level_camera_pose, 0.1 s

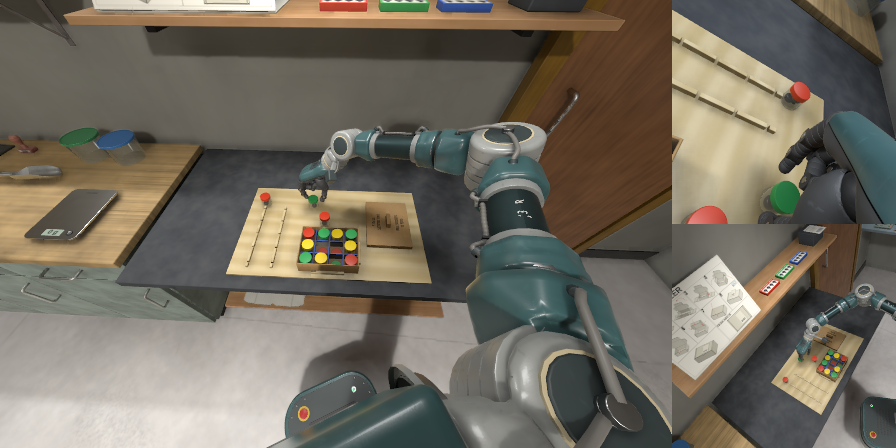R -71 517 513, 1 100 -1, -97 1 26, 23, tips 15 21 124, 15 74 125, 6 44 74, -10 40 65, -22 39 59. Base. Head -21 52. Camera 609, 0 79 61, 100 0 0
R482629378501600499403501526023t500500500i500500500m500500500r500500500l500500500 B500500500 E500500

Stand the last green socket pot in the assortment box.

R480632385500600500401500517023l501500500
